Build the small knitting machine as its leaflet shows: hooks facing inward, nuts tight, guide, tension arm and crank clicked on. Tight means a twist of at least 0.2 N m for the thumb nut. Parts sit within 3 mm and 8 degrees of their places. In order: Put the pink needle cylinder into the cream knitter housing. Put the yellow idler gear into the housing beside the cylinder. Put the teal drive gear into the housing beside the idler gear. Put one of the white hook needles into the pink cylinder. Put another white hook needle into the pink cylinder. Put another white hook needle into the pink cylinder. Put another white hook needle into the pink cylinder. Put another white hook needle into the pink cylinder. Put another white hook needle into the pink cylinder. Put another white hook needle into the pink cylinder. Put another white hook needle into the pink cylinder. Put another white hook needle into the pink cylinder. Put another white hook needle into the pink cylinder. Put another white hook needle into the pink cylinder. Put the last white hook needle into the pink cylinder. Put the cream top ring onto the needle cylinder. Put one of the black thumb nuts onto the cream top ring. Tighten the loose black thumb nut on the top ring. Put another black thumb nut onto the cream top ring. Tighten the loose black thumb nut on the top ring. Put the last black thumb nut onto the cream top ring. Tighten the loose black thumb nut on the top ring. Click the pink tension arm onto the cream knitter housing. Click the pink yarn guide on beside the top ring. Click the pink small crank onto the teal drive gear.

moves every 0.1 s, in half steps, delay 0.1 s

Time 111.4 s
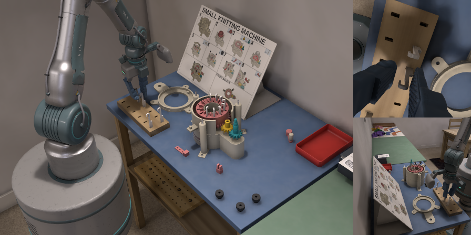C539 R449776618501600501580499560022e424634567

hold
hold
R500498500500500500477
hold
hold
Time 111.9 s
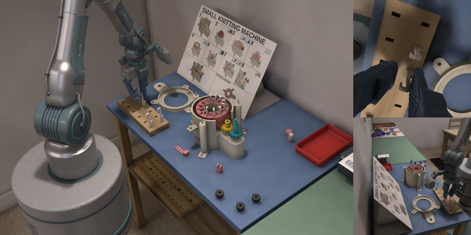C539 R448777618501600501580499560021e425634568

hold
R499496496
hold
hold
hold
R500472498
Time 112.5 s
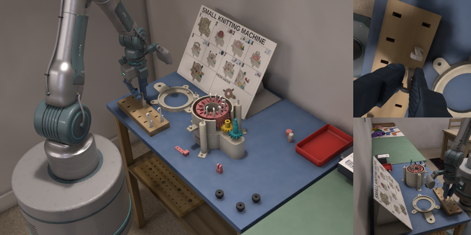C539 R448777618501600501580499560011e425634568

R505444495500496500500
R528426482500480500500
R552426466500460500500
R574432455500442500500
R585438449500434500500
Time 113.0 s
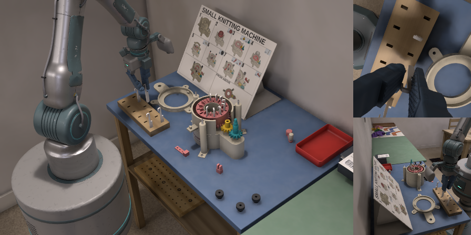C539 R452766616501600502574498567011e423629557

R591440446498430500500
R593440444498428498500
R591442444500428498500
R591442444500428498500
R591442446498428498500
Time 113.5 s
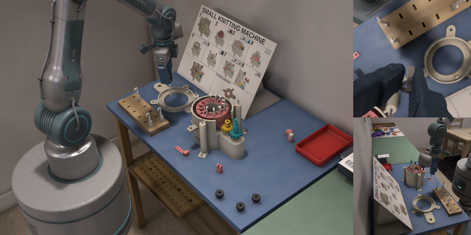C539 R475750602500600502520498598011e426625545

R591446446498428498500
R591468446500430498500
R585496449500434498500
R559526465498454498500
R530540481498476498500
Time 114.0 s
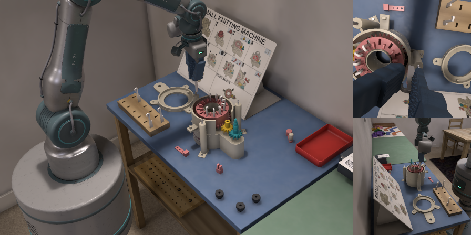C539 R499738587499600502456498590011e433626539

R507530495
hold
hold
hold
hold
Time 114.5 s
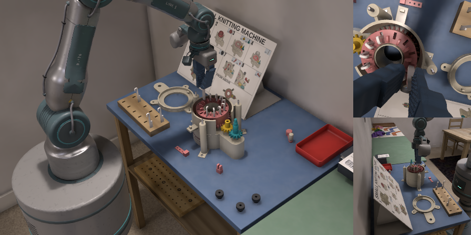C539 R505745584500600501442499582011e437628541

hold
hold
R496498501
hold
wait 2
R500504498
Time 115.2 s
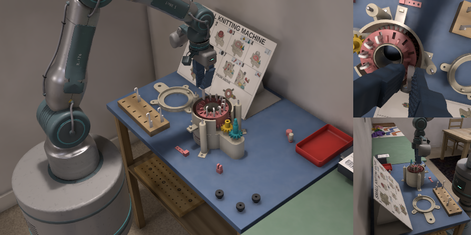C539 R505745584500600501442499582011e437628541

R499510496500498500500
R497514496
R498512498
R498508498
hold
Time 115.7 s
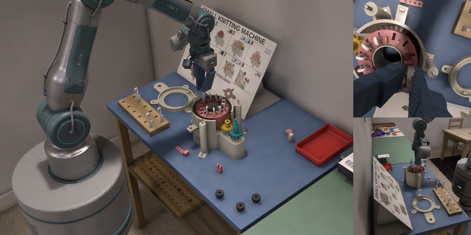C539 R505748584500600501442499581011e438628542

hold
hold
hold
R498514500
R498532500500498498500
R498544498
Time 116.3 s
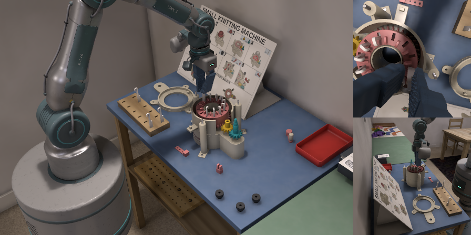C539 R505750584500600501442499581011e439629542

R498542498500498500500
R498536498
R498528498
R498516498
R498506498500500498510
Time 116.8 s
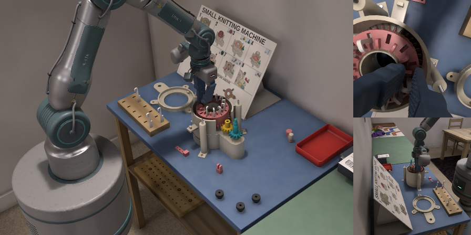C539 R505760584500600501441499580011e444632545

R498500500500500500508
hold
R498496500
hold
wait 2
R498470500
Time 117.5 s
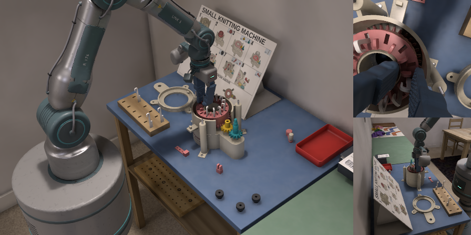C539 R504761584500600501441499580019e445632546

R493444505500502498500
R474432514500514498500
R454444527500532500503
R428476547500552502500
R408510562500568502500
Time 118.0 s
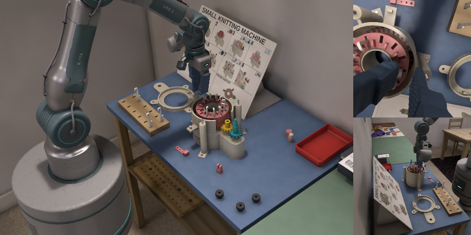C539 R500749587501600501450500587019e436628543

R397526570500574500500
R395526568502576500500
R395524566502576500500
R397524566502576502500
R397526568502576502500
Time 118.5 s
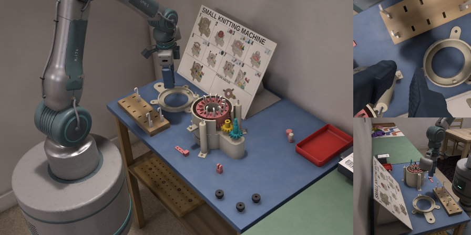C539 R474754605501600500514499599022e427627550

R397526568502574500500
R399528566502572500500
R406530561502568502500
R432538543502550502500
R461544524502528502500
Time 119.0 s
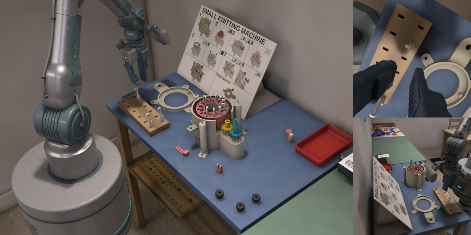C539 R448762623502600500573499568023e420630561

R485530508502512502500
R496510503
R498498498
hold
hold
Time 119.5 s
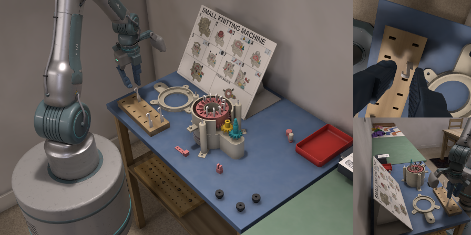C539 R443768627501600501581499558022e420632567

hold
R501498496
hold
hold
hold
R502502498
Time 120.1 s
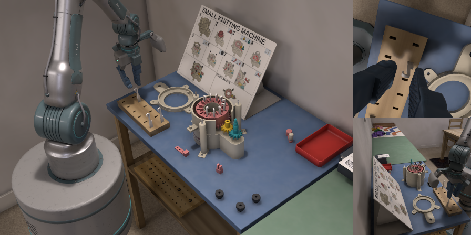C539 R443768627501600501581499558023e420632567

R502508500502500500500
R502522500
R500534498
R497536496
R497528494
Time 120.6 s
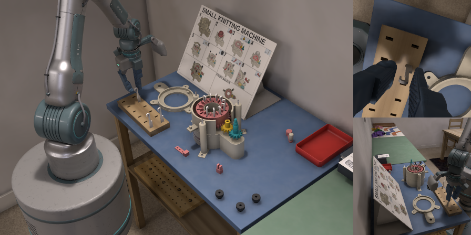C539 R443773627501600501581498558022e421634570

R497512494
hold
hold
R500498498500500502477
hold
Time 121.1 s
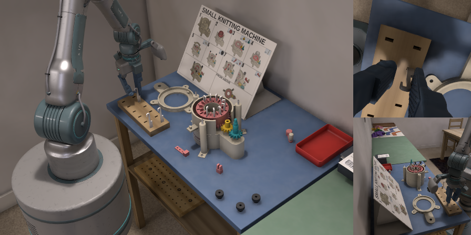C539 R443777626501600501581498558023e422636572

R500498498500500500500
hold
hold
hold
R500472498
R503446495500496500500
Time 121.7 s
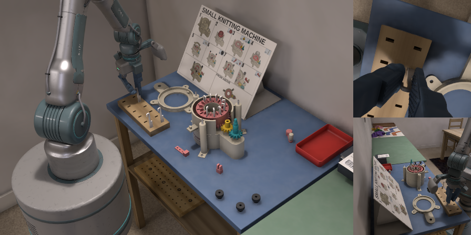C539 R443777626501600501581499558011e422636572

R521430481500478500500
R543432463500458500500
R565440446500436500500
R577450436500422500500
R585456431500414498500
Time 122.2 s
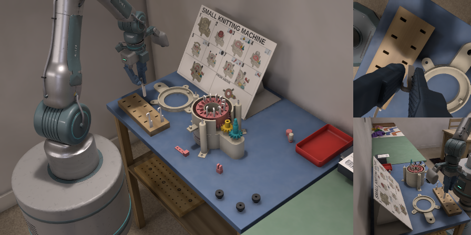C539 R451762620500600502561498579011e421629559

R587458430498412498500
R587456430498412498500
R587456430498414498500
R587456430500414498500
R587458430500412498500
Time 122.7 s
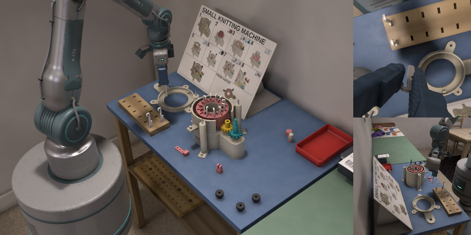C539 R473751602499600502486498599011e425625545

R586458428498412498500
R585458431498414498500
R579466436498420498500
R569480445498430498500
R543510465498454498500
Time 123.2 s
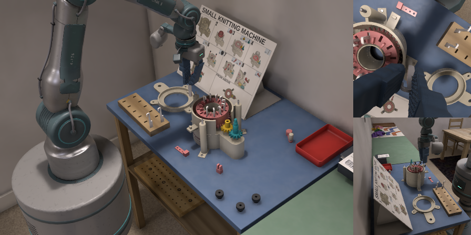C539 R496740583499600502420498560011e429624537

R518532485498480498500
R503528495
hold
hold
hold
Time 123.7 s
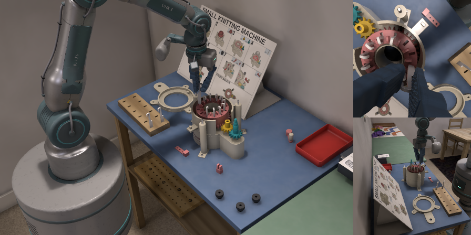C539 R502745579499600501409499542011e434626538

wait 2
R498498500
hold
R496498501
R498498500
R498498500
hold
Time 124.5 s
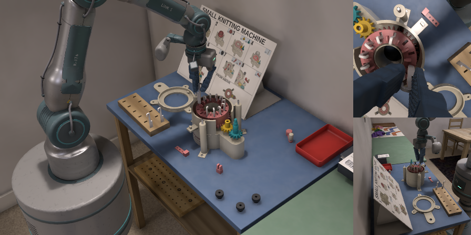C539 R501745579499600501409499542011e434626538

R498502498
R498508498
R498512498500498500500
R498514500
R498510500
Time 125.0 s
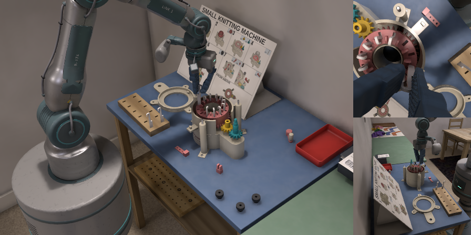C539 R501747579499600501409499541011e435626539

hold
R498498498
hold
hold
R498516498
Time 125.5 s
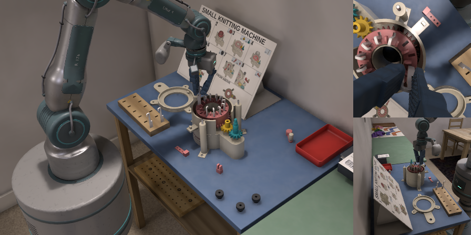C539 R501748579499600501409499541011e436627539

R498534498
R500544498
R498542500500498498500
R498536498
R498526498
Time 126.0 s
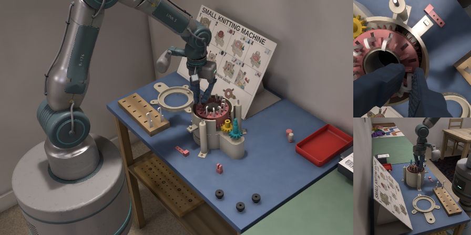C539 R501758579500600500408500540011e440629542

R498516498
R498506500500500500510
R498500500500500500508
hold
hold
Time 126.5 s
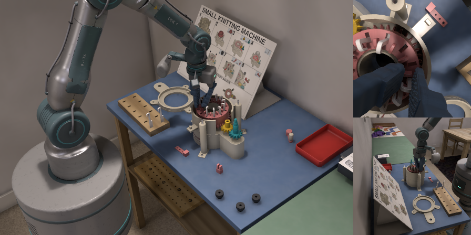C539 R501761579500600500408500540018e442630543

hold
hold
R496470501
R492444501500502500500
R482432503500518500500
R468442505500538500503
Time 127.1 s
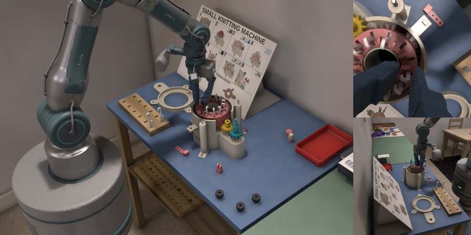C539 R500754579500600500409500542020e439628542

R449474508500566500500
R431508510500590502500
R425524511500600502500
R425524511500602500500
R425524511502602500500
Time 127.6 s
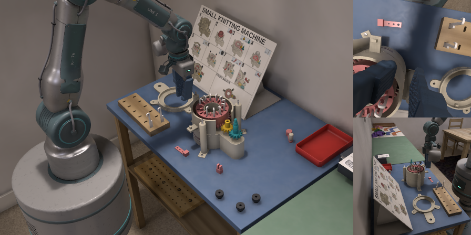C539 R485752582500600500459499591023e429624539

R423526512502604500500
R425526511502604500500
R425526511500602500500
R427526511500600500500
R431530510502592500500
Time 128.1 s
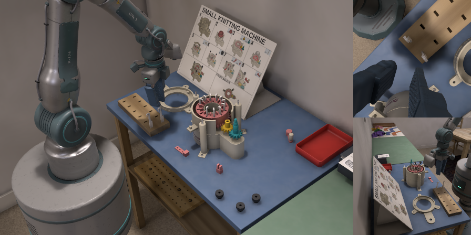C539 R466759586501600500550499586023e422623540

R450538505502566500500
R472542502502536502500
R490528500500516502500
hold
R498498498
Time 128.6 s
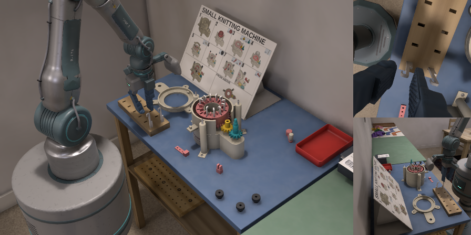C539 R457768587501600501582499558023e423624545

hold
R500502498
R500522498
R500542498
R498542498
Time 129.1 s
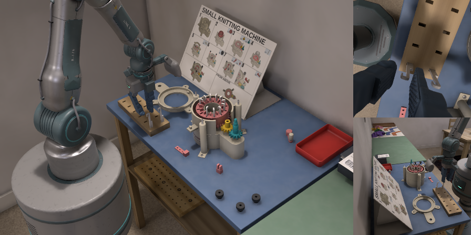C539 R457770587501600501582499557023e424625547

R495528497
R495512497
hold
hold
R500498498500500500477
hold
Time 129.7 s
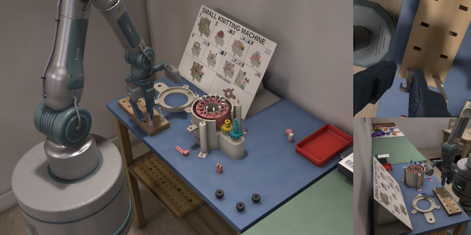C539 R456777587501600501582499558023e428628552

hold
hold
hold
hold
R500472500
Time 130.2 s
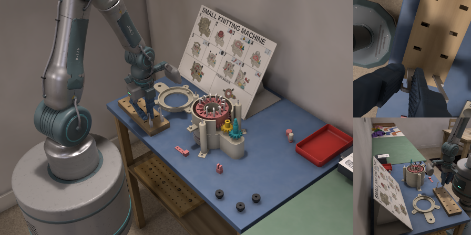C539 R456777587501600501582499558011e428628552

R504446497500494500500
R519430493502468500500
R536432486502438500500
R550442482500414500500
R558450481500402498500
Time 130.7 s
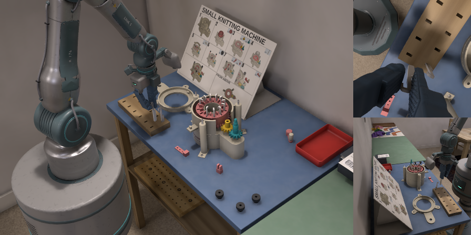C539 R462763585501600502560498580011e422624542

R562454481500398498500
R562454481498398498500
R560456481498398500500
R560456481500398500500
R560456479500398500500
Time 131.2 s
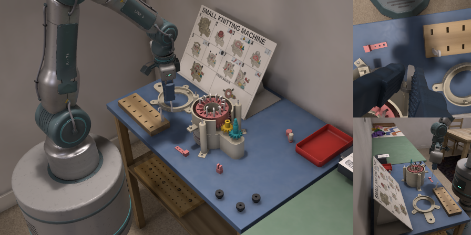C539 R478751580500600502471498596011e423622536

R560456479500396498500
R560460481498396498500
R560464481498398498500
R558474481498400498500
R554484482500406498500
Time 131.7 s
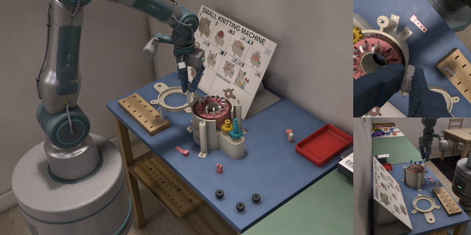C539 R494741575499600501405499532011e426623534

R536510486500434498500
R519530493498464498500
R506524499498486498500
R500508500
hold
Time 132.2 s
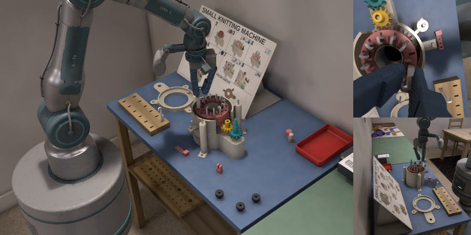C539 R501745573499600500400499490011e433625536

R498498498502500500500
hold
hold
R498504500
R496510501500498500500
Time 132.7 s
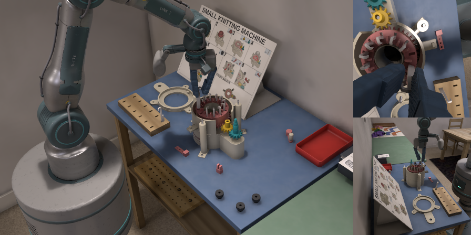C539 R501745573500600500400500490011e433625536

R496512501
R498512498
hold
hold
hold
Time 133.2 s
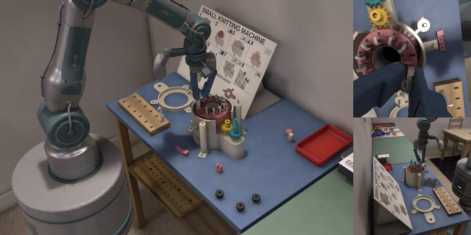C539 R501748573499600500401499489011e435626537

hold
R498498500
R498506500
R498522500
R498534498500498500500
R498538498
R498536498
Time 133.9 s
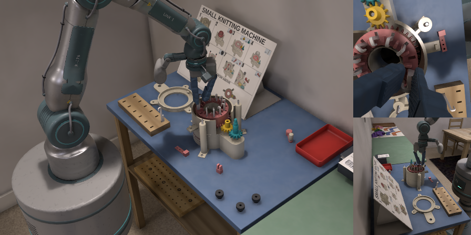C539 R501753573499600500401499488011e437627538

R498530498
R498520498
R498508500
R498500500500500500510
R498498500500500500508
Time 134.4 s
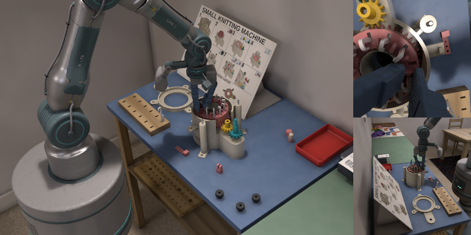C539 R501760573499600500401499489011e441629540

R498498498
hold
hold
hold
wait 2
R496470501
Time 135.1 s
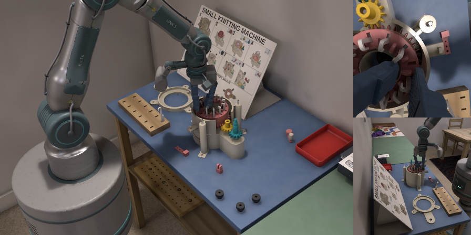C539 R501760573499600500401499489020e441629540

R492444501500504498500
R484430504500520498500
R477440509500544500503
R466468519500572502500
R457498525500594502500
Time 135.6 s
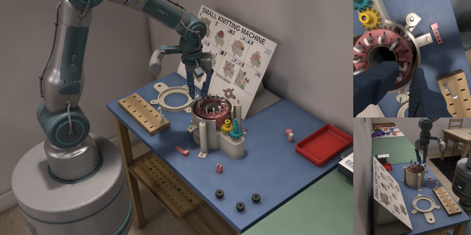C539 R498747574500600501401500511022e432625536

R454514527500604500500
R451518526500606500500
R451520526500606500500
R452522527502606500500
R452526527502606500500
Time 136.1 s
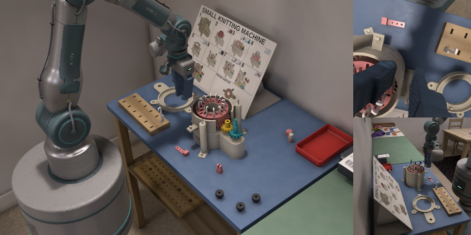C539 R486751582500600500452500587023e428624538

R451526526502606500500
R453526525502606500500
R453526525502606500500
R453528525502606500500
R455530525500600500500
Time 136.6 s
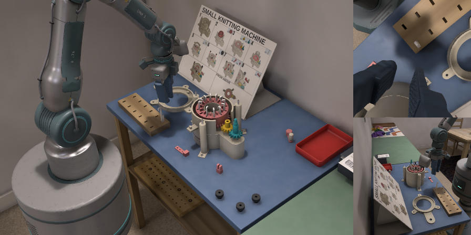C539 R474759589501600501546499589023e426625542

R466538519500574500500
R479542509502544500500
R490528501502520500500
hold
hold
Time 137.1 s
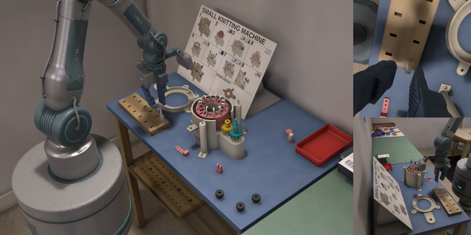C539 R467768593501600500582499557023e428627549

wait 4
R500498498
hold
hold
R500504500500502500500
R502510500
R502524500
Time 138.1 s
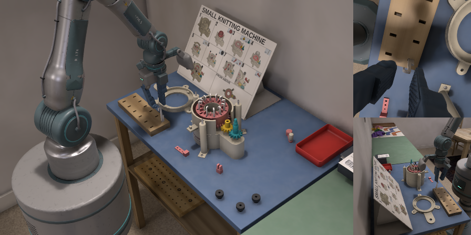C539 R468768593501600501582499557023e429627550

R500536498
R495536497
R495526495
R495512495
hold
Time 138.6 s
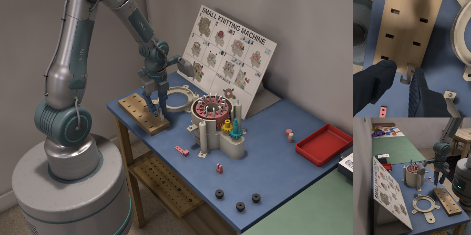C539 R468775593501600500582499557023e433630555

hold
R500498498500500500477
hold
hold
hold
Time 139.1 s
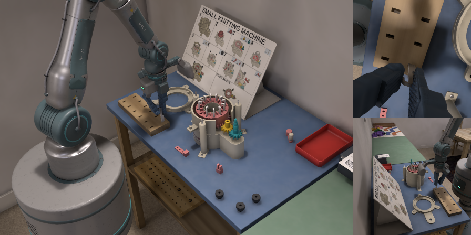C539 R467777593501600500582499557012e433631555

hold
hold
R498470498
R502442498502494500500
R515428490502462500500
R527432480500428500500
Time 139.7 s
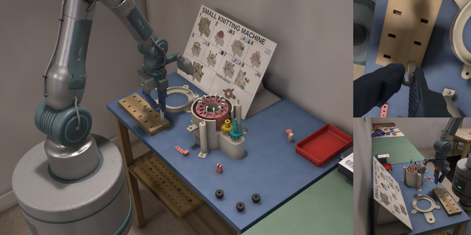C539 R467771593501600501581498558011e430628551

R537440474498406500500
R542448471498398500500
R542452471500394500500
R542452471500392500500
R542452471500390500500
